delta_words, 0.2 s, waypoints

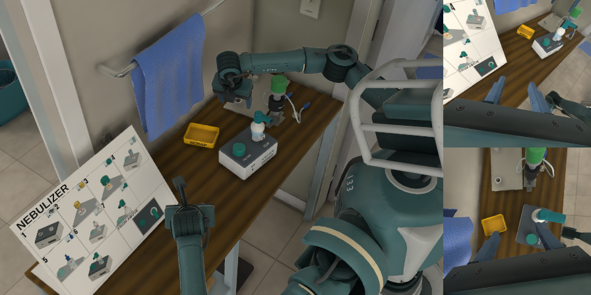R 49 958 1076, 12 93 35, 95 0 -32, 75. L -70 953 671, -3 70 71, 100 -1 5, 48. Base. Camera 1196, 0 74 68, 100 -1 0

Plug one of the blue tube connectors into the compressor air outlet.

R right 0 L up 1 B513467482
